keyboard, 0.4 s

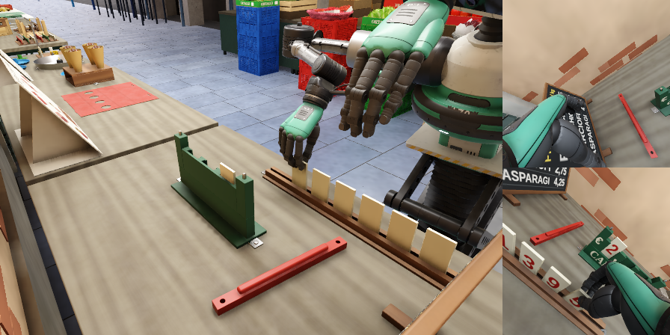R 111 403 706, 0 100 1, -71 1 -70, 1, tips 16 40 124, 21 57 125, 3 55 125, -13 52 122, -28 52 110. L 161 168 431, 0 100 0, 75 0 67, 96, tips 15 12 123, 21 -106 124, 4 -106 125, -13 -107 122, -28 -104 102. Camera 1292, -1 50 86, 100 3 0

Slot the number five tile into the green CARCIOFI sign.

R> a23 r63 s13 k1 x1 index 0 -1 -1 middle 0 -1 -1 ring 0 -1 -1
